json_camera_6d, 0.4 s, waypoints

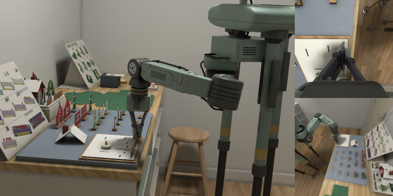R -36 131 1516, -4 97 22, 100 6 -8, 2. Base. Camera 516, 5 -97 -22
{"arm": {"position": [-0.036, 0.131, 1.516], "rotation": [0.088, -0.217, 0.972, 0.995, 0.063, -0.077], "gripper": 0.002}, "base": [0.000, 0.000, 0.000]}

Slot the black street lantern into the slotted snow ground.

{"arm": {"position": [-0.036, 0.132, 1.516], "rotation": [0.089, -0.217, 0.972, 0.995, 0.063, -0.077], "gripper": 0.014}, "base": [0.000, 0.000, 0.000]}
